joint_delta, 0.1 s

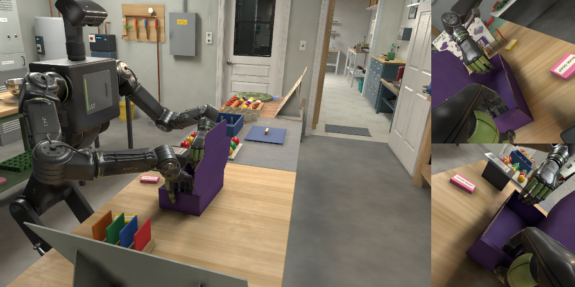R joints 58 43 -73 91 96 -59 -52, 456 -120 48, -1 0 -100, 3 100 0, 4, tips 17 39 123, 21 58 124, 5 58 124, -12 58 121, -27 57 109. L joints 32 28 -26 96 74 -90 -54, 446 129 77, 0 -6 -100, -2 100 -6, 30, tips 15 -25 125, 21 -69 125, 4 -70 126, -13 -71 122, -27 -71 109. Torso joints 446. Base. Camera 853 -1035 617, -26 90 -34, 96 28 3

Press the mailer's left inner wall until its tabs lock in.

R500501500500500499500496t501522491i499486494m500495498r501497499l500500500 L500500501500500500500499t500500500i500500500m500500500r500502500l500500500 B500500500
